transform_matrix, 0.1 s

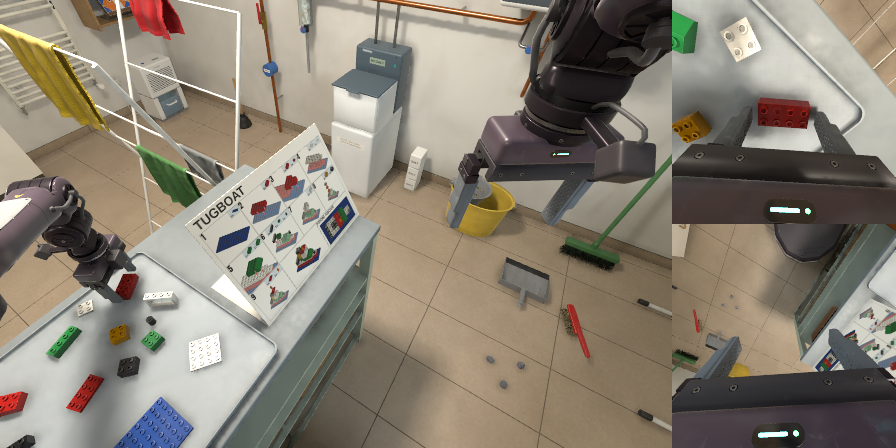R 387 -216 424, 0 0 -100, 0 100 0, 110. L 554 501 34, 0 0 -100, 100 1 0, 77. Base. Camera 135 -2 702, 66 -3 -75, -4 -100 0
right matrix: -1.000 0.000 -0.002 0.387 0.000 1.000 -0.001 -0.216 0.002 -0.001 -1.000 0.424; gripper: 0.110
left matrix: -0.013 1.000 -0.001 0.554 1.000 0.013 0.000 0.501 0.000 -0.001 -1.000 0.034; gripper: 0.077
base: 0.000 0.000 0.000

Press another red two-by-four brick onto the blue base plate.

right matrix: -1.000 0.000 -0.001 0.387 0.000 1.000 0.000 -0.216 0.001 0.000 -1.000 0.424
left matrix: -0.012 1.000 0.000 0.554 1.000 0.012 0.001 0.501 0.001 0.000 -1.000 0.026
